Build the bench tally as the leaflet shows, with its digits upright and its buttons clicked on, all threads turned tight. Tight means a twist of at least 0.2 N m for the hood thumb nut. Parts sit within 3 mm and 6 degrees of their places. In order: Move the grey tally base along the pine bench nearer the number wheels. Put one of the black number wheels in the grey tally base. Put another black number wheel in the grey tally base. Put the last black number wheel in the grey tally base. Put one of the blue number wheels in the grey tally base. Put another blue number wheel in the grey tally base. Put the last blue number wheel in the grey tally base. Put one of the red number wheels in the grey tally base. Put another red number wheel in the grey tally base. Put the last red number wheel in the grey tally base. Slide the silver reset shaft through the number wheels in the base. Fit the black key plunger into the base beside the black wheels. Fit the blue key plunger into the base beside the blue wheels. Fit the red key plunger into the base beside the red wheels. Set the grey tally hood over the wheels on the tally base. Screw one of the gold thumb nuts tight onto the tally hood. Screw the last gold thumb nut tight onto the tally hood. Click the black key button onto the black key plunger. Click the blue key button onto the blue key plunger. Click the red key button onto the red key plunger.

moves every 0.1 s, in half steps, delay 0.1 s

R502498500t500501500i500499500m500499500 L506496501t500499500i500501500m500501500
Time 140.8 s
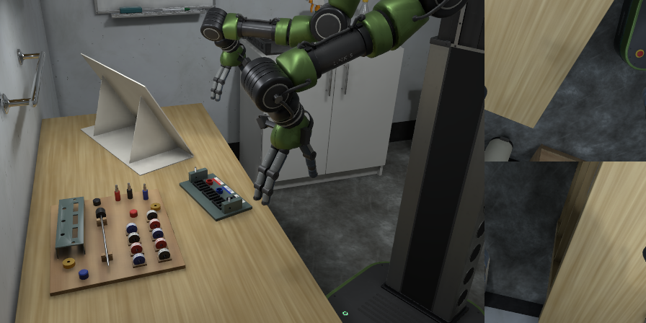C528 R488637629500600500426500433126t500425646i512574647m488574647e557573592 L520625461500600500574500567126t500575645i512426647m488426647e581531475

Rt500509500i500491500m500491500 Lt500491500i500509500m500509500
Rt500512500i500488500m500488500 Lt500488500i500512500m500512500
Rt500511500i500489500m500489500 Lt500489500i500511500m500511500
Rt500510499i500490499m500490499 Lt500489500i500511500m500511500
Rt500511500i500489500m500489500 Lt500489500i500511500m500511500
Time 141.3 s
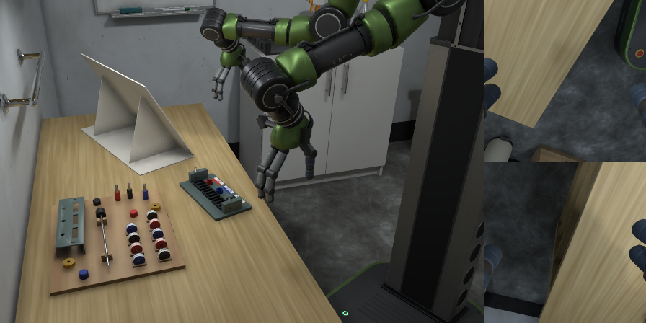C528 R487637629500600500426500433103t500439646i512559647m488559647e557573592 L520625461500600500574500567104t500561646i512440647m488440647e580530474

Rt500511500i500489500m500489500 Lt500489500i500511500m500511500
Rt500512500i500488500m500488500 Lt500489500i500511500m500511500
Rt500511500i500489500m500489500 Lt500489500i500511500m500511500
Rt500511500i500489500m500489500 Lt500489500i500511500m500511500
Rt500511500i500488500m500488500 Lt500489500i500511500m500511500
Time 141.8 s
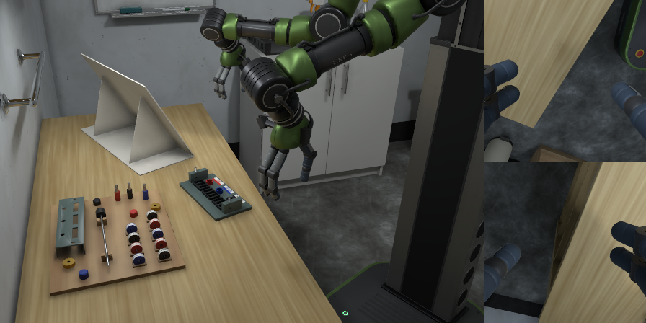C528 R487637629500600500426500433069t500456646i512543647m488543647e557573592 L520625461500600500574500567070t500544646i512457647m488457647e580530474

Rt500512500i500488500m500488500 Lt500489500i500512500m500512500
Rt500512500i500488500m500488500 Lt500488500i500512500m500512500
Rt500512500i500488500m500488500 Lt500488500i500512500m500512500
Rt500505499i500496499m500496499 Lt500496499i500503499m500503499
Rt500513496i500490497m500490497 Lt500487497i500510498m500510498
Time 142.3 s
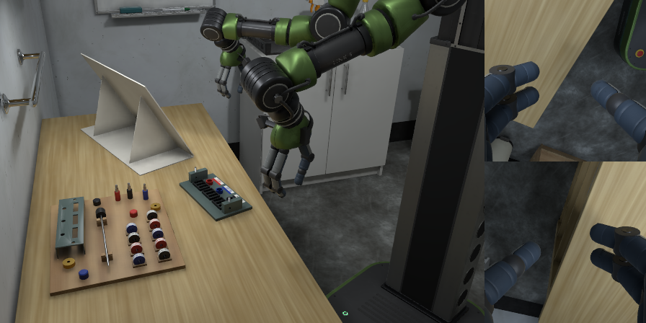C528 R487637629500600500426500433037t500473646i512526647m488526647e557573592 L520625461500600500574500567039t500528646i512473647m488473647e580530474

Rt500504499i500497499m500497499 Lt500497499i500502499m500502499
Rt500511497i500491498m500491498 Lt500489497i500509498m500509498
Rt500497502i500501502m500501502 Lt500501501i500501501m500501501
Rt500504499i500497500m500497500 Lt500494499i500504500m500504500
Rt500495502i500503501m500503501 Lt500503501i500498501m500498501
Lt500504502
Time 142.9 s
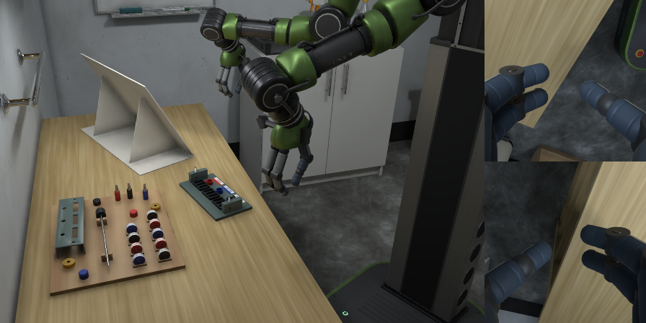C528 R487637629500600500426500433023t500480644i512521646m488521646e557573592 L520625461500600500574500567023t500519644i512479646m488479646e580530474

Lt500505502
hold
Lt500501500
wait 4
R504498499
R506496499
hold
hold
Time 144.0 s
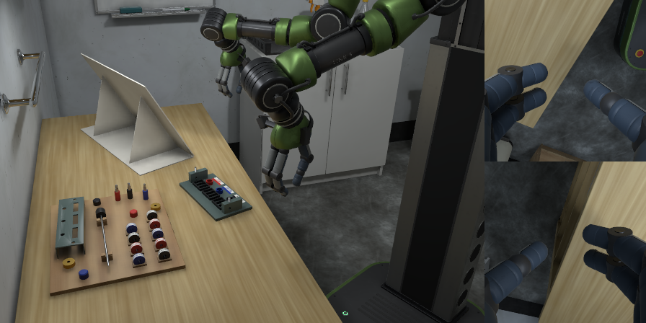C528 R488637629500600500426500433029t500476645i512523646m488523646e557573592 L520625461500600500574500567030t500524646i512477646m488477646e580530474

hold
hold
B504499497
B512497489
B522494480
B531491473
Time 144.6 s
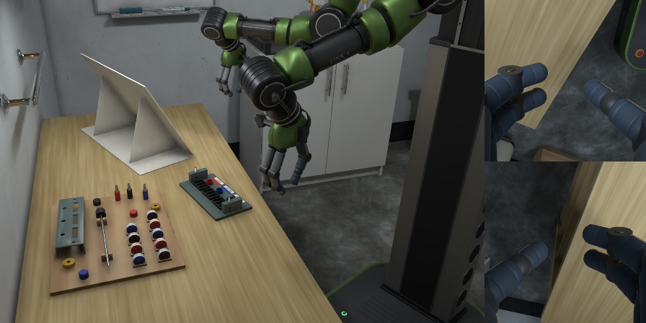C528 R487636631500600500424500435029t500476645i512523646m488523646e554573592 L516625462500600500576500565030t500524646i512477646m488477646e573529474

B539488467
B545486462
B548485458
B549485457
B547485458
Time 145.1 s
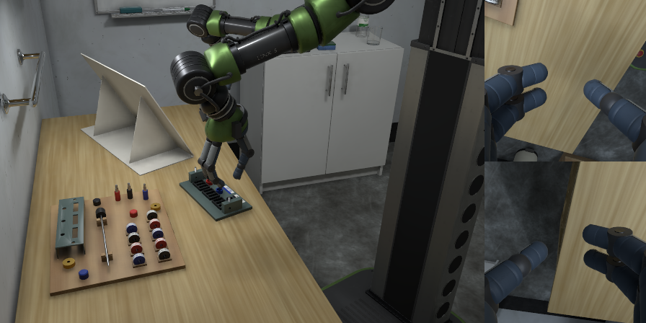C528 R475637641500600500416500446029t500476645i512523646m488523646e536573594 L480625470500600500584500554030t500524646i512477646m488477646e538529474

B544486461
B539488465
B533491471
B524493478
B515496487
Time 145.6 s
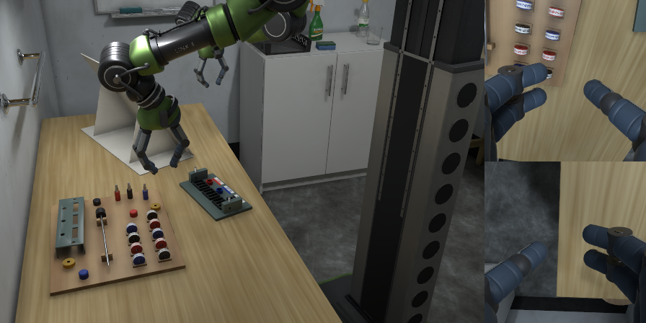C528 R468637652500600500410500457029t500476645i512523646m488523646e525573597 L451626482500600500590500543030t500524646i512477646m488477646e513530478

hold
hold
hold
hold
hold
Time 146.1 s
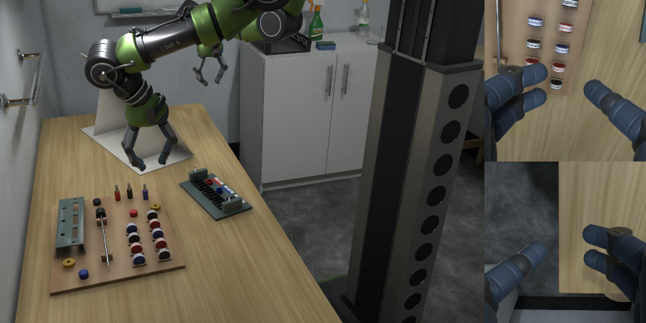C528 R468636654500600500409500459029t500476645i512523646m488523646e522573597 L447625484500600500591500541030t500524646i512477646m488477646e508530479

hold
hold
hold
hold
hold
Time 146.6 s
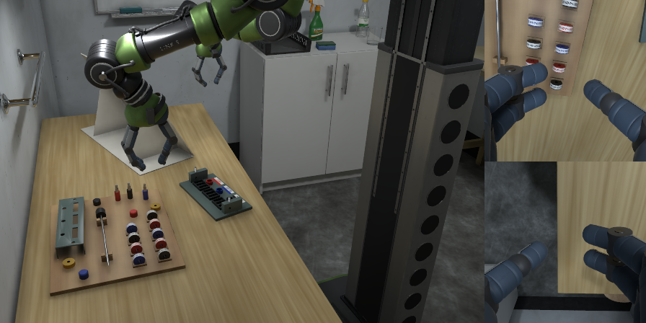C528 R467637654500600500409500459029t500476645i512523646m488523646e522573597 L446625484500600500591500541030t500524646i512477646m488477646e508530479

hold
hold
hold
L504498499
R503496493500498500500 L502500500501498506500
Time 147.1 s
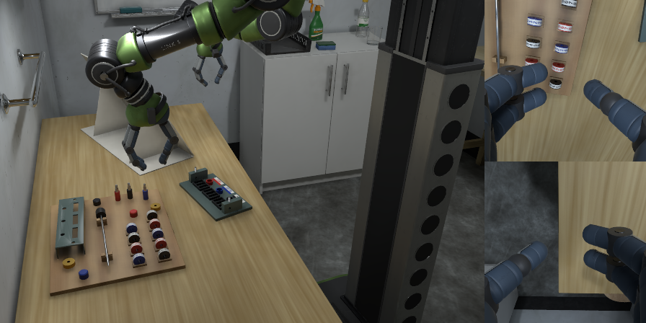C528 R467637654500600500409500459029t500476645i512523646m488523646e522573597 L446625484500600500591500541030t500524646i512477646m488477646e508529479

R504496489500496502500 L508498501500494512500
R504496485500494502500 L516496501501492518500
R503494483500494502500 L523494503501492520500
R503494483498494502500 L521494503501492520500
R501496484498492502500 L514496502501492520500
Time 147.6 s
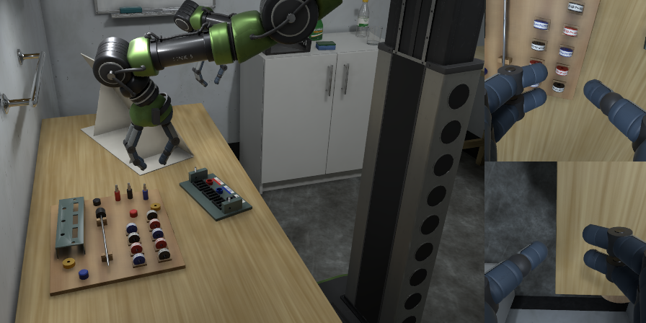C528 R467636652499600500410500456029t500476645i512523646m488523646e524574596 L448625485491600500589508544030t500524646i512477646m488477646e523550479

R502496486 L512498502501492520500
R500496484500492502500 L510498502501490520500
R501496484500492502500 L512498502499490520500
R503496483 L512498502499490520500
R504494473498488502500 L515500504500488526500
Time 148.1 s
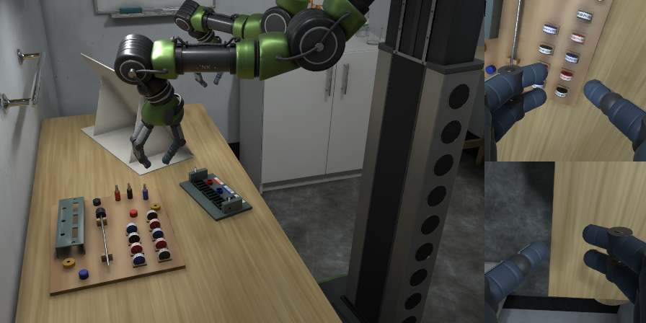C528 R467636649498600499412498452029t500476645i512523646m488523646e526574594 L449625486477597499584520550030t500524646i512477646m488477646e534559479

R501490441497474505500 L524500508501480546500
R500490407495458509500 L535502515504470564500
R501492376496446511500 L563506531512452561500
R502498360496438513500 L594512546525434543500
R501502352494434515500 L613526559540424520500
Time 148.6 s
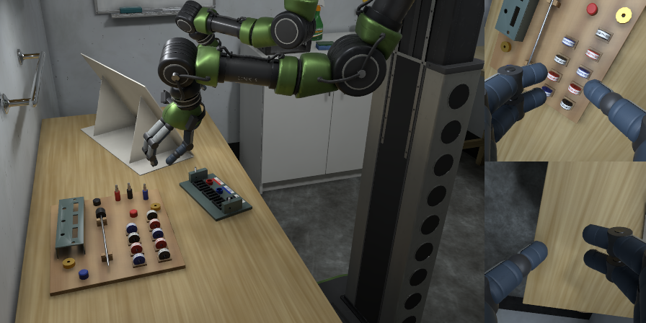C528 R466634634494600497426494433029t500476645i512523646m488523646e537577585 L455626489448585494562543566030t500524646i512477646m488477646e563574481

R499508350494432515500 L617542563549418502500
R497510349492432513500 L611560564555416487500
R497512349492432513500 L604572559557414477500
R497510349492432513500 L587572549552424472500
R497510349492432515500 L566566536544436471500
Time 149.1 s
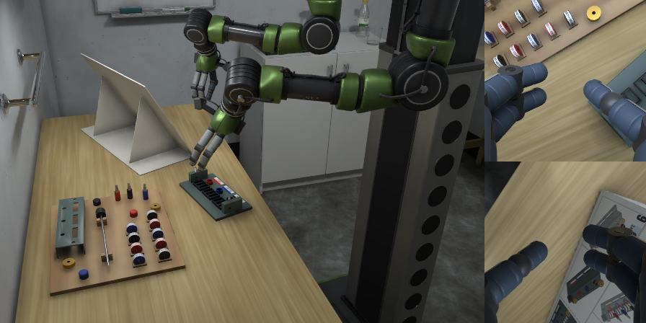C528 R465636603489599489466486407029t500476645i512523646m488523646e552577580 L477636501454589493513514598030t500524646i512477646m488477646e587577481

R499510348492432515500 L551558526536446474500
R499512348492432515500 L542554522532450475500
R499520350492432515500 L535550519532450475500
R498530355492430515500 L528542514532448475500
R496550361492430513500 L522536511533446477500
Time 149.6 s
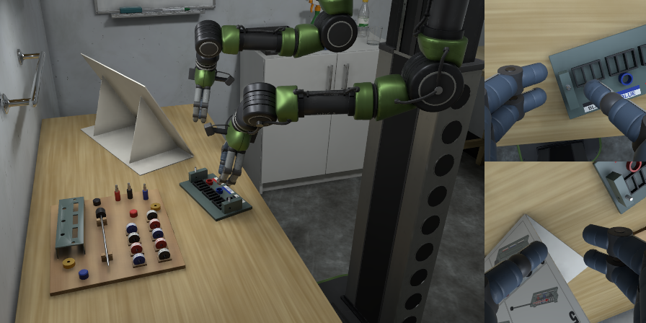C528 R464639573487597479513481403029t500476645i512523646m488523646e559576585 L486648507473596503475490596030t500524646i512477646m488477646e590577480

R496566371492430513500 L520532509531448477500
R497572391492438513500 L515524506524462484500
R499568413494450511500
R499548443495468507500
R499526470497482505500
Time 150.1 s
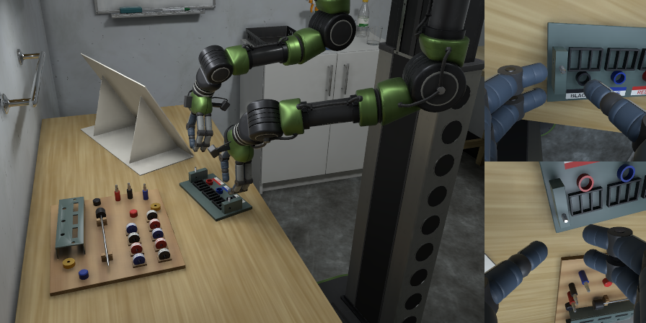C528 R464652550490595470554480418029t500476645i512523646m488523646e556576586 L489653508483598513448479583030t500524646i512477646m488477646e591577480

hold
R502502498
L502498502500500500500
hold
hold
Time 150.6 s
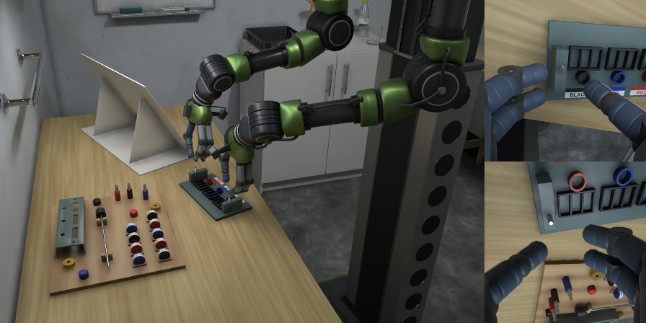C528 R464654547490595469559480421029t500476645i512523646m488523646e555576586 L490653508483598514447479582030t500524646i512477646m488477646e591577480

hold
hold
hold
R500500502
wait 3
R507516509500502500500 L505516509
R511534517 L509536517
R513552516 L509554517
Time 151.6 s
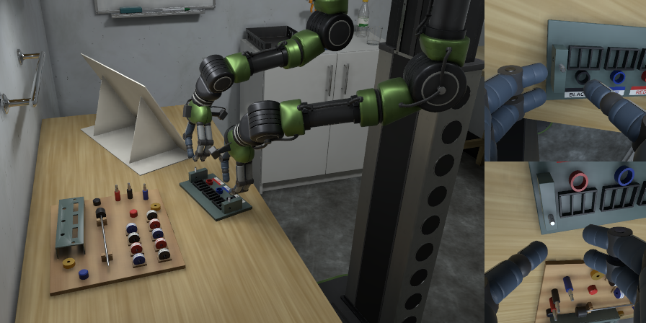C528 R464655548490595469558480421029t500476645i512523646m488523646e555576586 L490655509483598514447479582030t500524646i512477646m488477646e591577480

R508562511 L506562511
R505564503 L503564504
R502562502 L502562500
R502544500 L502544500
hold
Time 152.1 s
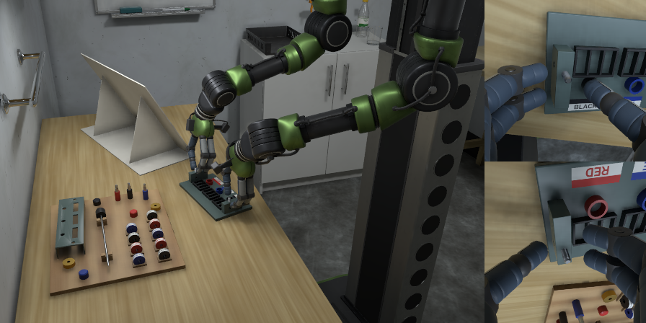C528 R465667550490595469558480421029t500476645i512523646m488523646e553577585 L490667511483598514447479582030t500524646i512477646m488477646e586577481

hold
Rt500504500i500497500m500497500 Lt500496500i500503501m500503501
Rt500505500 Lt500495500i500504501m500504501
Ri500496500m500496500 Lt500495500i500505500m500505500
Rt500505500i500496500m500496500 Lt500495500i500506500m500506500
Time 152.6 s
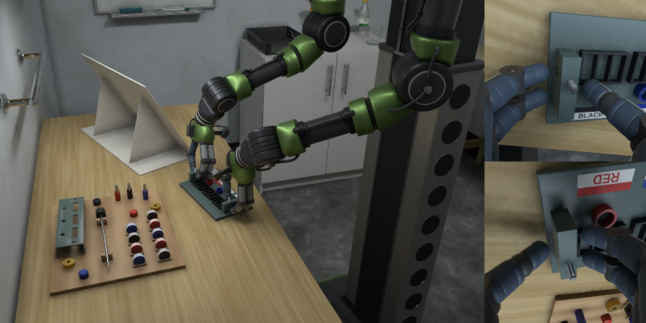C528 R465669550490595469558480421025t500479645i512521646m488521646e552577585 L491669511483598514447479582026t500521646i512479647m488479647e585577481

Rt500505500 L500500500t500495500i500506500m500506500
Rt500505500i500496500m500496500 Lt500495500i500506500m500506500
Rt500505500i500496500m500496500 Lt500495500i500506500m500506500
Rt500499500 Lt500496498i500504498m500504498
Rt500499500i500496501m500496501 Lt500487494i500510495m500511495
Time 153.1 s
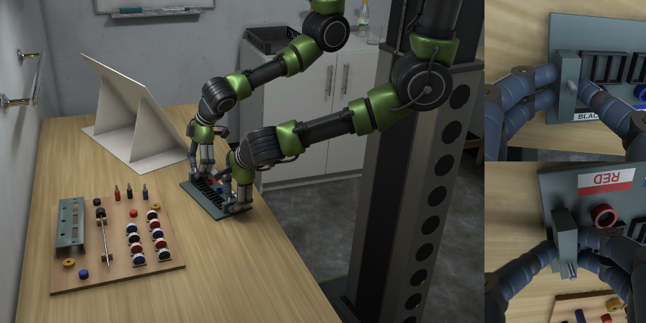C528 R465669550490595469558480421013t500485646i512515646m488515646e552577585 L490669511483598514447479582012t500515646i512486647m488486648e585577481

Lt500479489i500516492m500517492
Rt500505498i500498499m500498499 Lt500478488i500517492m500517492
Rt500514494i500491496m500491496 Lt500478488i500517492m500518492
Rt500522489i500484492m500484492 Lt500477488i500518492
Rt500523487i500482491m500482491
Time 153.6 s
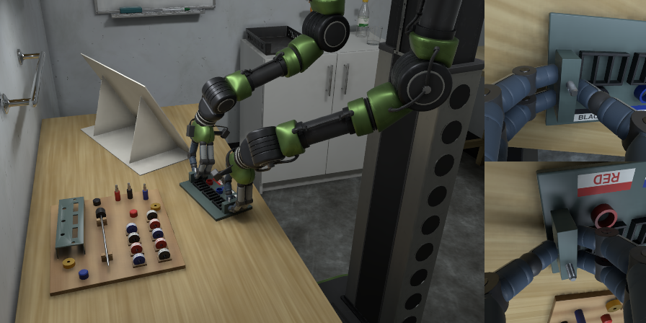C528 R465669550490595469558480421009t500487644i512513646m488513646e552577585 L490669511483598514447479583009t500513644i512487646m488487646e585577481

Rt500522488i500482491m500482491
Rt500522489 Lm500519492
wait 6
R502494502 L502494500
R502478502 L502478500
R504462497 L503462495
R504454475500504500500 L504454473500504502500
R510460450500506500500 L505460444500506502500
R516468423500510500500 L506466412500508500500
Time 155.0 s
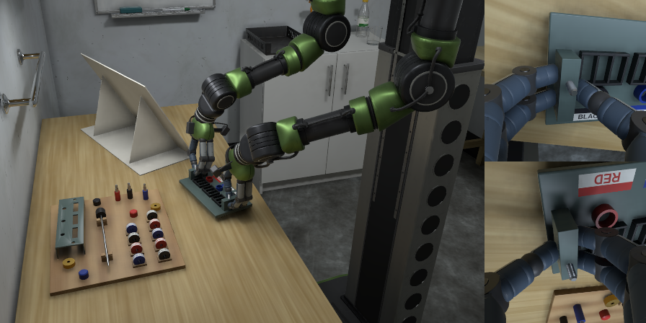C528 R465665548490595469557480420008t500488644i512513646m488513646e553577586 L490665509483598514448480583009t500513644i512487646m488487646e588577481

R521478402498510500500 L505478390500510500500
R521486389498512500500 L505486378500512500500
R525492385500512500500 L504490372500514500500
R524492383500514500500 L504492372500514500500
R524492383500514500500 L506492371500514500500
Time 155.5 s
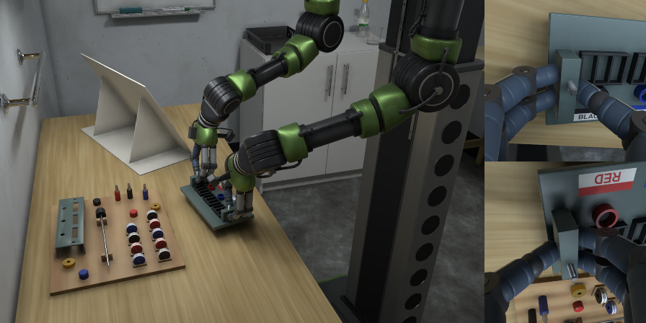C528 R469663528488595470551480416008t500488644i512513646m488513646e545577582 L491662487485598515455480587009t500513644i512488646m488487646e585577479

R526492383498514500500 L507492373500514502500
R526492383498514500500 L507492373500512502500
R526492383500512500500 L507492373500512500500
R525492385500512500500 L507492375500512500500
R524496393500512500500 L504494384500512500500
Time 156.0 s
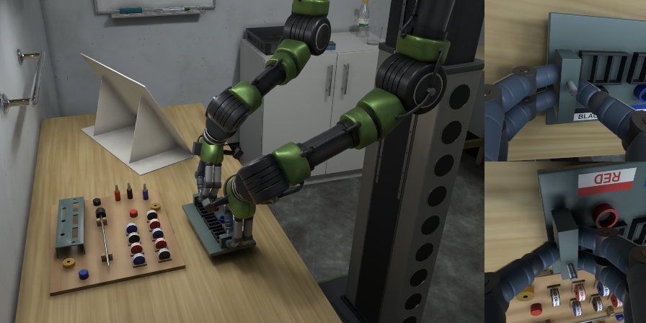C528 R473663506485594471543480412008t500488644i512513646m488513646e538576572 L491663464485598516462479590009t500513644i512487646m488487646e577576474

R520502408498512500500 L505500400500512500500
R514514437t500521490i500481491m500481491 L503512431
R509524466 L504522463
R506526489 L504524485
R502520500 L504520497
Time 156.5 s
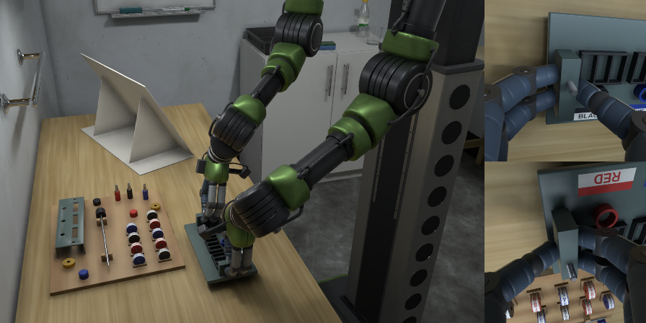C528 R476665489482594472537480409008t500488644i512513646m488513646e531573558 L492665445487598518469479593009t500513644i512487646m488487646e567573464

R502510502
hold
hold
hold
hold
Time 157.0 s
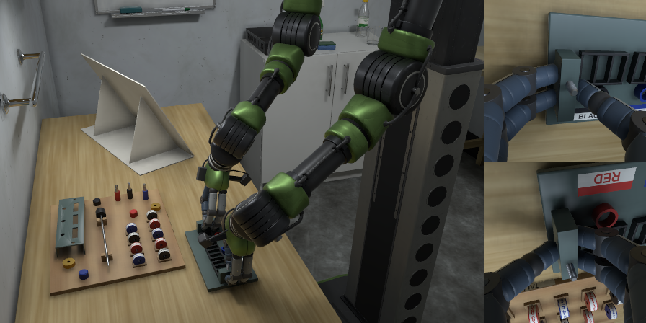C528 R476669488483594472537480409008t500488644i512513646m488513646e530572555 L492669444487598517469479593009t500513644i512487646m488487646e565572462

R501500504t500511495i500490496m500490496 L500500502t500488495i500510496m500510496
Rt500501500i500499500m500499500 Lt500501500i500501500m500501500
Rt500499500i500501500m500501500 Lt500501500i500499500m500499500
Rt500498500i500503500m500503500 Lt500502500i500497500m500497500
Rt500497499i500504499m500504499 L503498504t500503500i500496500m500496500
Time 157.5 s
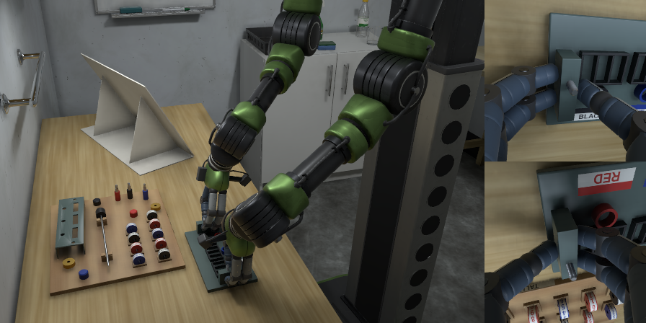C528 R476669488482594472537480409011t500486645i512514647m488515647e530572555 L492669444487598517469479593013t500516645i512486647m488486647e564572462

Rt500493500i500506500m500506500 Lt500506500i500493500m500493500
Lt500506500
Rt500495501i500504500
R502498502t500497501i500502500m500502500
hold
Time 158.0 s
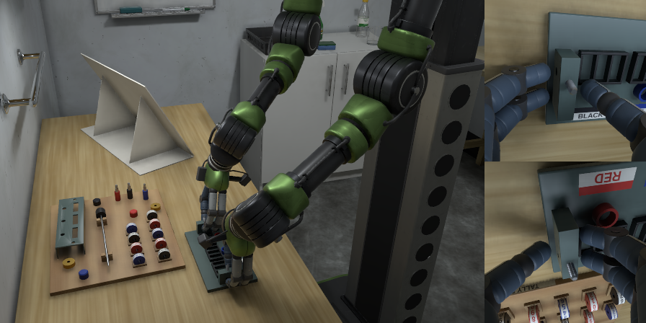C528 R476669488483594472537480409027t500478645i512521646m488521646e530572555 L492669444487598517469479593027t500523645i512479647m488478647e564572462

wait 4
R500486502 L500484502
R500466502 L500462502
R499442508 L501444506489512508500
R495422521 L500440514471532519500
R487404536 L501442520454552529500
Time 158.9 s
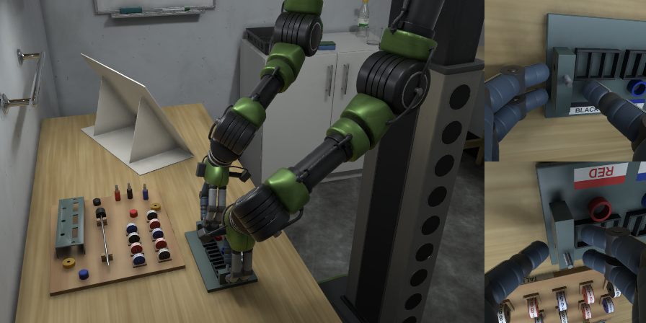C528 R476664489483594472537480409027t500477646i512521646m488522646e532574559 L492664444485598515472481594027t500523645i512478647m488478647e569574466

R480390552 L500444524443564535500
R473382563 L498444525441570536500
R469380572 L496444527444572533500
R464384581 L496444525448572528500
R459390589 L496446525447572524500
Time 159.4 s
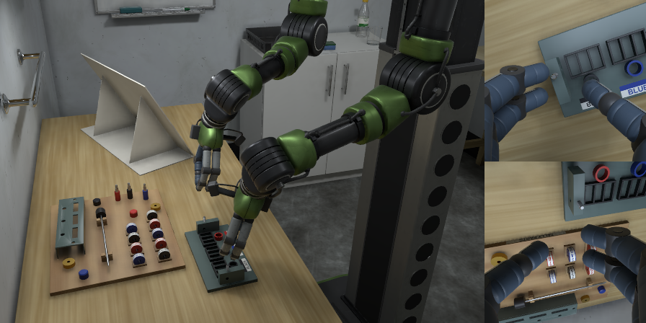C528 R472644498483594472537480410027t500477646i512521646m488522646e536576569 L491654448466594492512513598027t500523645i512478647m488478647e581577476

R457396598 L494446525449570522500
R455402602 L494446529450570518500
R456408606502500500500 L493446531452570514500
R454410606 L493448531453572511500
R451424611 L490448530455572509500
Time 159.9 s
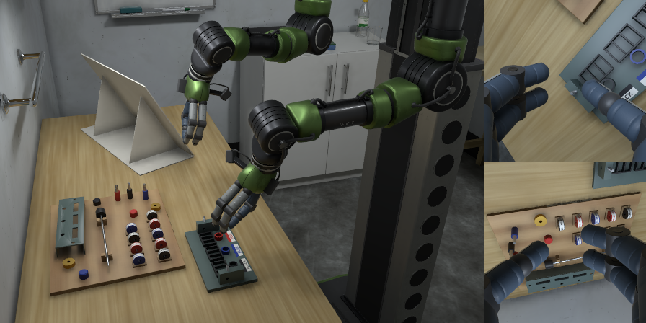C528 R463623517483594471537479410027t500477646i512521646m488522646e540577577 L489643453446582482551549571027t500523645i512478647m488478647e591577481

R448440618 L491452532455570507500
R451462613 L489452534456570505500
R457482600 L489452536456570503500
R469496574 L489454536456570501500
R482500543 L489454536455568499500
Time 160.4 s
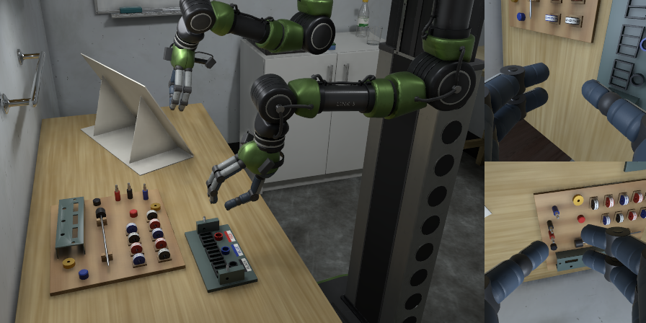C528 R452612539483594472537480410027t500477646i512521646m488522646e542577580 L486633459434574488572567521027t500523645i512478647m488478647e595577482

L488456538455566499500
L488456538457566497500
R502500502 L486456539457566495500
L486456539454564493500
L484456541454562491500
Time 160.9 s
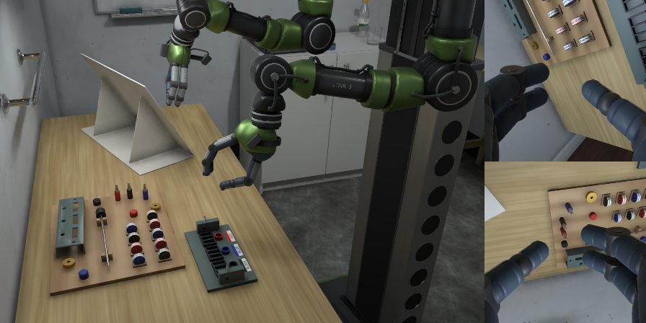C528 R450612544483595472537480409027t500477646i512521646m488522646e542577580 L483623468432573498568562461027t500523645i512478647m488478647e595577481

L484458543454562489500
L485460545453560487500
L483466547453558485500
L481470549453556483500
L481472549452556479500
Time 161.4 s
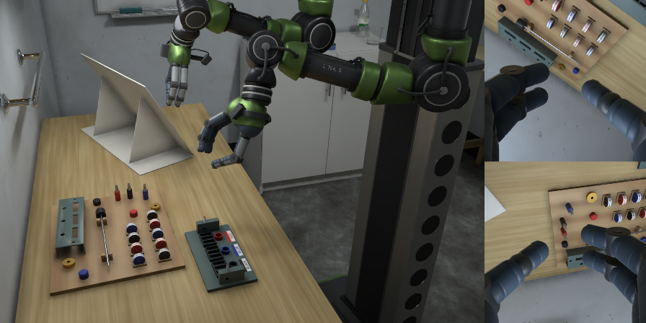C528 R450613544483595472537480409027t500477646i512521646m488522646e542577580 L480615477439579501546537419027t500523645i512478647m488478647e590577480

L481478549452554477500
L483486547451550471500
L483492545449546470500
L484496543448546466500
L489498534455538473500
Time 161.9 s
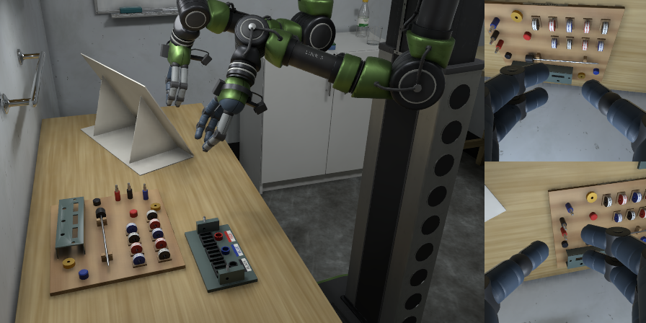C528 R450613544483595472537480409027t500477646i512521646m488522646e542577580 L476613486454588492517499401027t500523645i512478647m488478647e580577484

L493498521471524482500
hold
hold
hold
hold
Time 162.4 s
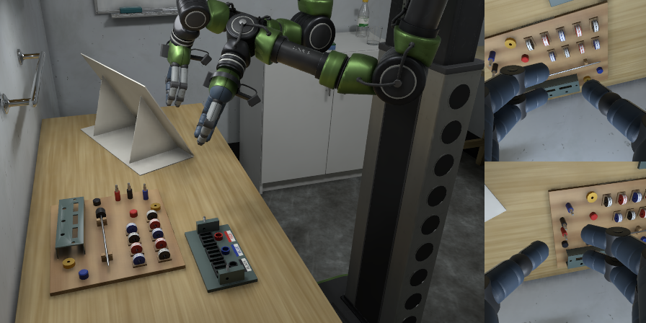C528 R450613545483595472537480409027t500477646i512521646m488522646e542577580 L475612489461591483502482402027t500523645i512478647m488478647e576576486

R502498500
R502502500 L502502500
R502510500e498512500 L502512500e498512500
R502524500e498526500 L502526500e498526500
R502540500e500542500 L504542499e498542500
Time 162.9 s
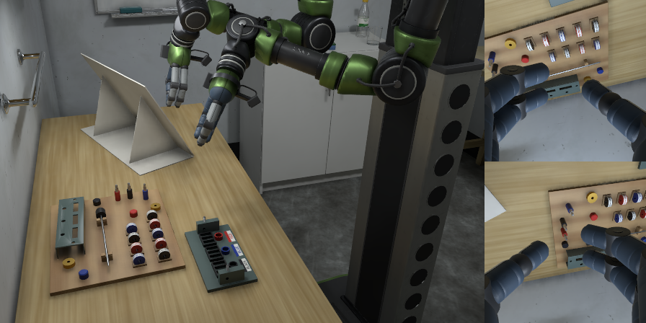C528 R450614544483595472537480409027t500477646i512521646m488522646e542579580 L475614489461591483502482402027t500523645i512478647m488478647e576578486

R502556500e500550500 L502554500e500550500
R502562500e502554500 L502562500e500554500
R502560500e500556500 L502560500e500556500
R502558500e500556500 L502560500e500556500
R502554500e500556500 L502554502e498556500
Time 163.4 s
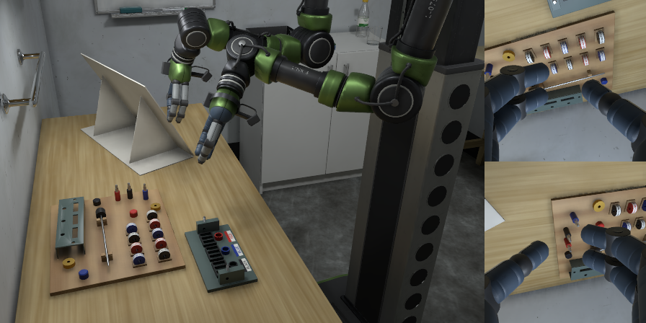C528 R450626544483595472537480409027t500477646i512521646m488522646e542589580 L475626489461591483502482402027t500523645i512478647m488478647e576588486

R502554500e500556500 L504554499e498556500
R502552500e500556500 L502552500e498556500
R502556500e500556500 L502556500e498556500
R502554500e500556500 L502554500e498556500
R502554500e500556500 L502554500e498556500
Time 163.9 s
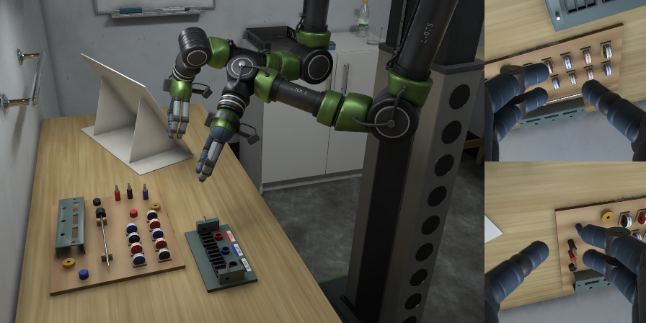C528 R450638544483595472537480409027t500477646i512521646m488522646e542600580 L475638489461591483502482402027t500523645i512478647m488478647e576599486

R502552500e500556500 L502552500e498556500
R502552500e500556500 L502554500e498556500
R502550500e498556500 L502550500e498556500
R502542500e498556498 L502542500e498556500
R502530500e498542498 L502528500e498542500
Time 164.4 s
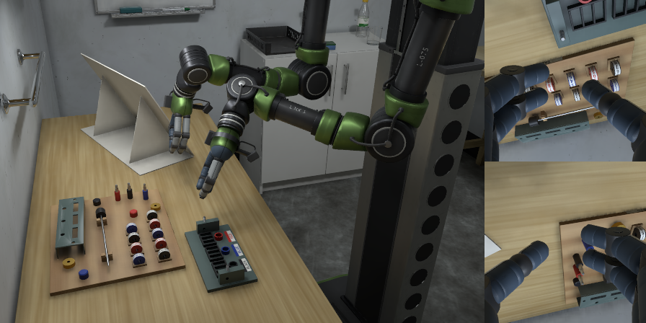C528 R450648544483595472537480409027t500477646i512521646m488522646e542612580 L475648489461591483502482402027t500523645i512478647m488478647e576611486

hold
hold
hold
hold
L483498507501512494500
L457494513502526488500
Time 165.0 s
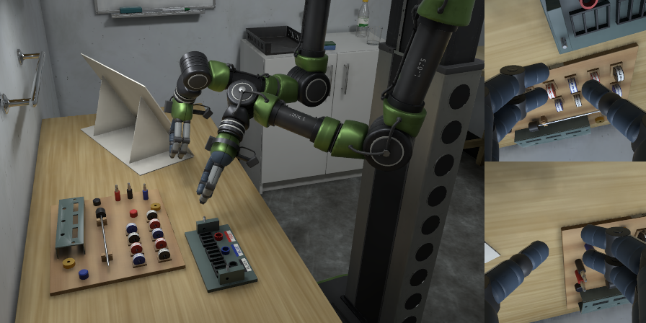C528 R450650544483595472537480409027t500477646i512521646m488522646e542615580 L474650490462591483501482402027t500523645i512478647m488478647e576613486

L426492522503546481500
L405492527504560475500
L390498531506570471500
L386508532507576469500
L391528529507578469500
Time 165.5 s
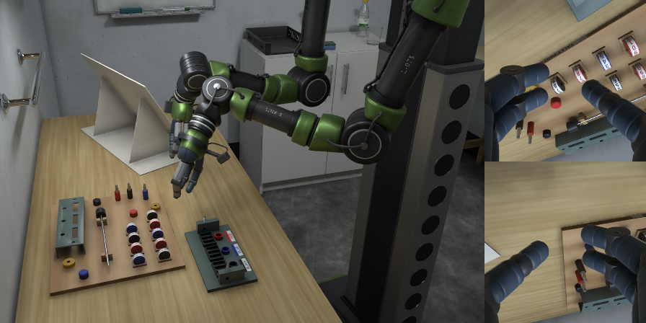C528 R450650544483595472537480409027t500477646i512521646m488522646e542615580 L456650495475597499460489409027t500523645i512478647m488478647e559609489

L403546525508576470500
L422556520506568475500
L444556515505556479500
L467540509504536487500
hold
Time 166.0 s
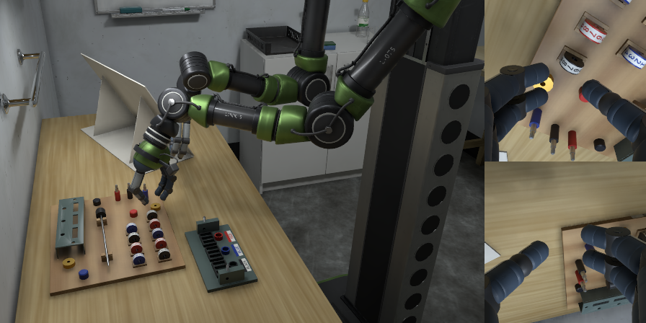C528 R450650544483595472537480409027t500477646i512521646m488522646e542615580 L441660500496599509424503435027t500523645i512478647m488478647e542601490

hold
hold
L502500500
R502498500
L502502500
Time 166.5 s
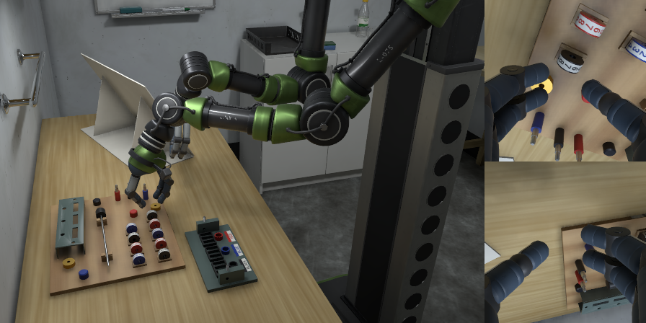C528 R450650544483595472537480409027t500477646i512521646m488522646e542615580 L440661500497599510422504437027t500523645i512478647m488478647e541601490

L500516498500502500500
L498532498
L500546498
L500548498
L502534500
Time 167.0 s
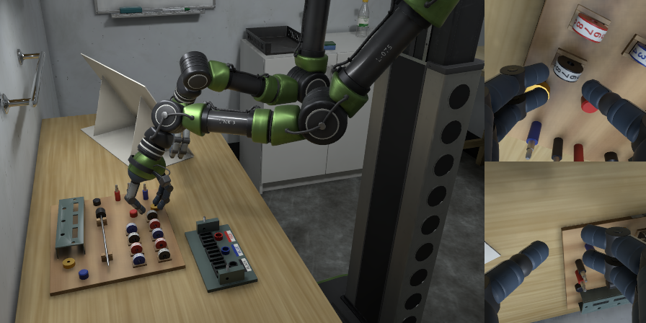C528 R450650545483595472537480409027t500477646i512521646m488522646e542615580 L440667500497599510422504438027t500523645i512478647m488478647e540600490

L502518500
hold
Lt500497500i500504500m500504500
Lt500496500i500505500
Li500505500m500504500
